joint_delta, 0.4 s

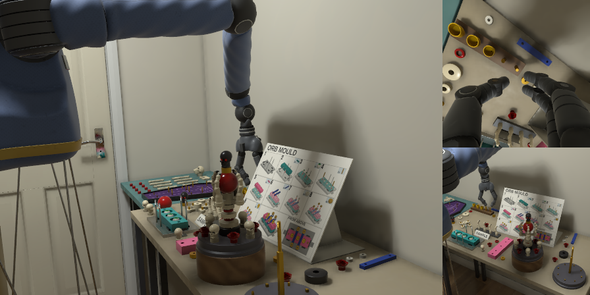R joints 97 -4 -127 76 -56 11 -128, 817 153 100, 6 -4 -100, 50 -87 6, 26, tips 0 -25 177, 15 24 178, -15 23 178. Torso joints 837. Base. Camera 50 -1443 505, 37 92 -15, 92 -38 -5

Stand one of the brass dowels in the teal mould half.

R486502512484488488480501t500499500i500500500m500501501 T502 B500500500
